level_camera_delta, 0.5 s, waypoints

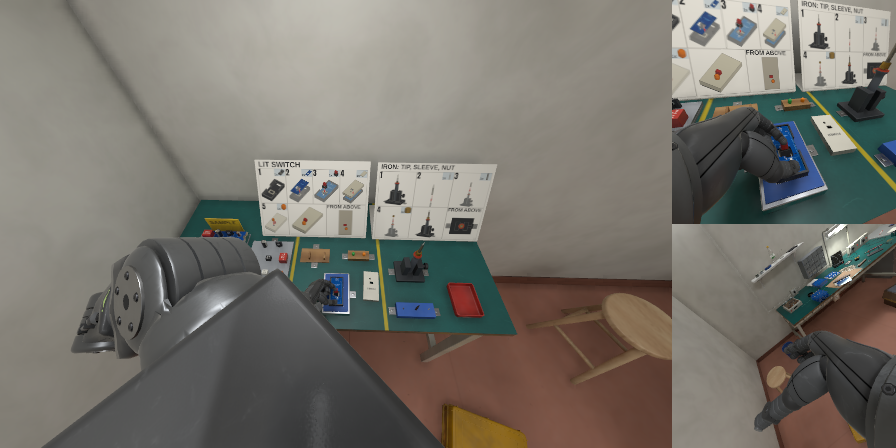R 535 83 -35, 53 37 76, 73 25 -64, 81, tips 13 -10 103, 18 89 104, 3 90 105, -11 90 102, -24 88 86. L -6 686 267, 68 73 -1, 3 -4 -100, 15, tips 13 -22 104, 11 -63 106, 5 -37 63, -8 -33 55, -18 -32 50. Base. Head 45 51. Camera 747, 0 78 63, 100 0 0

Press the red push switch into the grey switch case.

R500500500 L501491501500500500497t500500500i501505499m500500499r500500500l500500500 B500500500
